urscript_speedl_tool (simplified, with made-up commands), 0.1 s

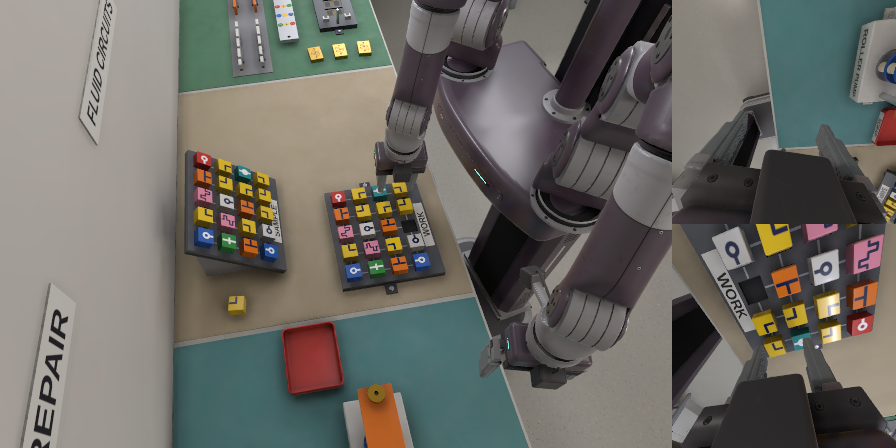R 108 794 611, -1 99 12, -100 -1 -6, 50. L 256 701 195, 0 100 1, -100 0 9, 94. Base. Camera 868, -2 84 54, 100 2 0

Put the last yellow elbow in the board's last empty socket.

right: speedl(in_tool([0.231, 0.170, -0.015, 0.03, 0.38, 1.12]), a=5)
right: rq_move(118)
left: speedl(in_tool([0.000, 0.000, 0.000, 0.00, 0.00, 0.00]), a=5)
left: rq_move(0)
set_base([0.000, 0.000, 0.00])
